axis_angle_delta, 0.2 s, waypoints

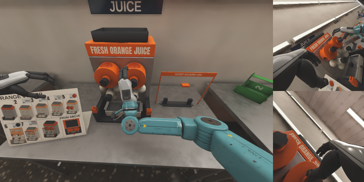R 556 70 362, 100 1 0, 0 16 99, 60, tips 21 9 124, 24 83 125, 7 84 125. L 462 410 344, 45 -35 -82, -65 50 -57, 54, tips 15 -13 125, 23 -81 125, 6 -81 126. Base. Head 3 39. Camera 165 5 594, 77 4 -63, 5 -100 0

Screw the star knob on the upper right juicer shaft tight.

right position: 0.2 -1.8 1.1; rotation: -1.00 -0.05 -0.01 3.2; gripper: 5.4; thumb: -0.7 0.7 0.0; index: 0.0 0.0 0.0; middle: 0.0 0.0 0.0
left position: 0.0 -0.1 0.0; gripper: 5.4; thumb: 0.0 0.1 0.0; index: 0.0 0.0 0.0
head: -0.1 0.0
